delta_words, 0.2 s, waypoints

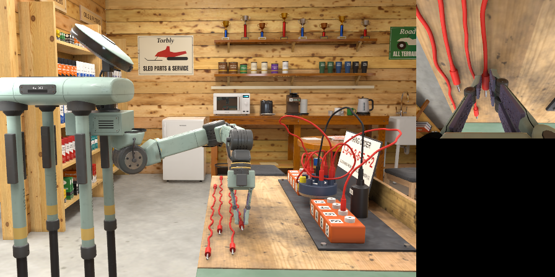R 101 394 1191, -1 97 -26, 100 0 -4, 15. Base. Camera 432, 0 12 99, 100 0 0

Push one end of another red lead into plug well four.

R right 6 up 40 away 1 tipaway 4 cw 9 close 15 B500500500
